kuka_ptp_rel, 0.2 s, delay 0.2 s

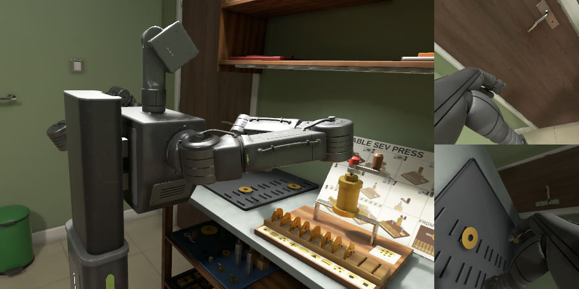R joints 101 33 -96 132 51 -64 30, 433 13 984, 50 -14 -86, 30 95 2, 41, tips 12 2 105, 12 76 105, 5 36 63, -8 34 55, -18 33 50. L joints 115 130 -84 117 77 -63 10, 293 609 1053, 31 14 -94, -85 -40 -34, 81, tips 13 10 103, 18 -89 104, 3 -90 105, -11 -90 102, -24 -88 86. Torso joints 657. Base. Camera -286 -712 1304, 60 76 -24, 80 -60 6

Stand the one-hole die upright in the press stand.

R: PTP_REL {A1 -3.26, A2 -2.18, A3 -2.22, A4 -3.41, A5 -6.43, A6 2.36, A7 -1.14}
R: GRIP(41.3)
L: PTP_REL {A1 0.00, A2 0.03, A3 0.04, A4 0.07, A5 0.00, A6 -0.03, A7 0.03}
